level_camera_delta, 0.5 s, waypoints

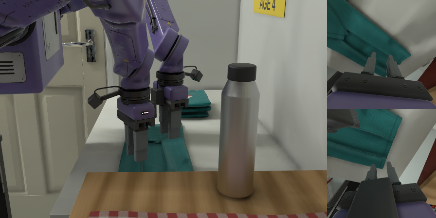R -63 343 770, 1 100 0, 50 -1 -87, 32. L 14 328 866, -1 100 1, 48 1 -88, 32. Base. Camera 425, 0 30 95, 100 0 0

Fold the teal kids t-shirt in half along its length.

R476482500501558500500 L534495407500556499500 B500500500
